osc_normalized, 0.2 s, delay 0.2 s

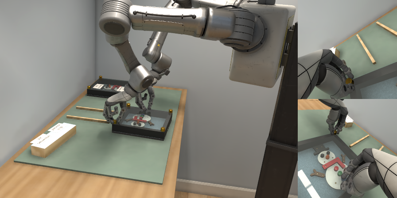R 509 15 71, -25 5 -97, 73 66 -15, 5, tips 17 40 134, 25 61 135, 7 62 135, -11 43 72. L 552 222 67, 0 0 -100, -88 -47 0, 9, tips 17 -38 133, 27 -64 135, 6 -63 134, -11 -47 60. Base. Camera -134 1256 635, 43 -83 -35, -88 -48 6

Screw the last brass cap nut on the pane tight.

[0.000, 0.000, 0.000, 0.000, 0.000, 0.000, 0.72, 0.000, 0.000, 0.000, 0.000, 0.000, 0.000, 0.000, -0.007, 0.004, 0.000, 0.000, 0.000, -0.003, 0.002, -0.001, 0.001, -0.010, -0.128, 1.00, 0.000, 0.006, 0.003, 0.000, 0.000, 0.000, 0.003, -0.007, 0.003, 0.000, 0.000, 0.000, 0.000, 0.000, 0.000]
